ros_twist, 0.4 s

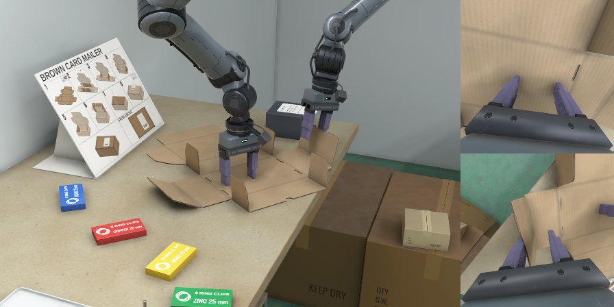R 345 -199 878, 0 18 -98, 1 98 18, 45. L 338 49 815, 0 0 -100, 0 100 0, 70. Base. Camera -870 853 1517, 77 -50 -40, -54 -84 1

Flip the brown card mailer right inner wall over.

right_twist: {linear: {x: 0.002, y: 0.028, z: 0.003}, angular: {x: -0.19, y: 0.00, z: 0.00}}
right_gripper: {position: 0.044}
left_twist: {linear: {x: 0.000, y: 0.000, z: 0.000}, angular: {x: 0.00, y: 0.00, z: 0.00}}
left_gripper: {position: 0.070}
cmd_vel: {linear: {x: 0.000, y: 0.000}, angular: {z: 0.000}}
